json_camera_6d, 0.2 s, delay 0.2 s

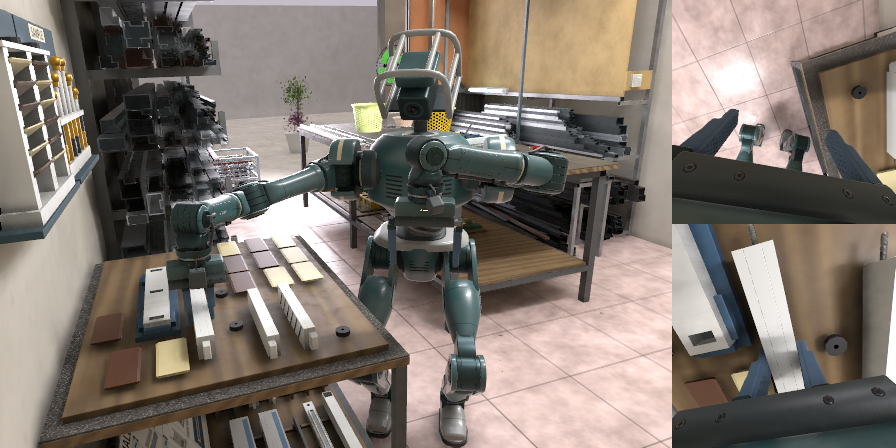R -282 188 1023, 2 95 30, 94 -11 31, 32. L 174 69 969, 3 95 30, -98 -3 20, 110. Base. Camera 532, -3 -95 -30
{"right": {"position": [-0.282, 0.188, 1.023], "rotation": [-0.332, -0.277, 0.902, 0.943, -0.113, 0.312], "gripper": 0.032}, "left": {"position": [0.174, 0.069, 0.969], "rotation": [-0.197, 0.300, -0.933, -0.980, -0.026, 0.198], "gripper": 0.110}, "base": [0.000, 0.000, 0.000]}

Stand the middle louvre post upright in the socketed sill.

{"right": {"position": [-0.269, 0.135, 1.014], "rotation": [-0.605, -0.224, 0.764, 0.796, -0.190, 0.574], "gripper": 0.019}, "left": {"position": [0.174, 0.068, 0.970], "rotation": [-0.197, 0.299, -0.934, -0.980, -0.027, 0.198], "gripper": 0.110}, "base": [0.000, 0.000, 0.000]}
